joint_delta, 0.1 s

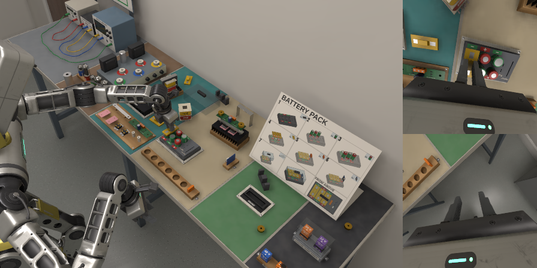R joints 48 62 -29 126 -115 103 51, 430 -301 153, 42 -5 -90, -11 -99 0, 40. L joints 80 7 -67 41 -122 89 50, 641 126 71, 19 7 -98, 35 -94 0, 11. Torso joints 393. Base. Camera 318 -967 1186, 27 64 -71, 92 -39 1

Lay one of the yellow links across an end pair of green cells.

L500500500500500500500519
